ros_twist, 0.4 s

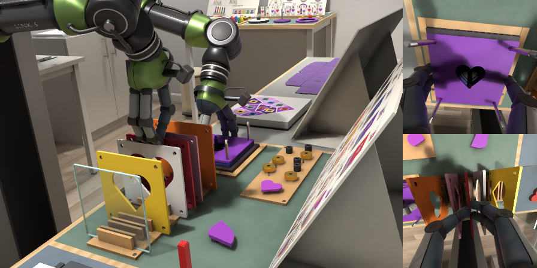R 407 -54 138, 0 -7 -100, -1 -100 7, 0, tips 0 -7 144, 12 7 146, -12 7 146. L 398 174 27, -1 1 -100, -1 -100 -1, 125, tips 0 72 145, 12 -70 146, -12 -70 146. Base. Camera 850 -637 414, -48 80 -36, 87 49 -8

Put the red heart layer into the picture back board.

right_twist: {linear: {x: -0.001, y: 0.001, z: 0.001}, angular: {x: 0.00, y: 0.00, z: 0.00}}
right_gripper: {position: 0.000}
right_thumb: {thumb_x: 0.000, thumb_y: 0.000, thumb_z: 0.000}
right_index: {index_x: 0.000, index_y: 0.000, index_z: 0.000}
right_middle: {middle_x: 0.000, middle_y: 0.000, middle_z: 0.000}
left_twist: {linear: {x: 0.000, y: -0.001, z: -0.001}, angular: {x: 0.01, y: 0.03, z: 0.00}}
left_gripper: {position: 0.126}
left_thumb: {thumb_x: 0.000, thumb_y: 0.095, thumb_z: -0.015}
left_index: {index_x: 0.000, index_y: -0.085, index_z: -0.012}
left_middle: {middle_x: 0.000, middle_y: -0.088, middle_z: -0.012}
cmd_vel: {linear: {x: 0.000, y: 0.000}, angular: {z: 0.000}}
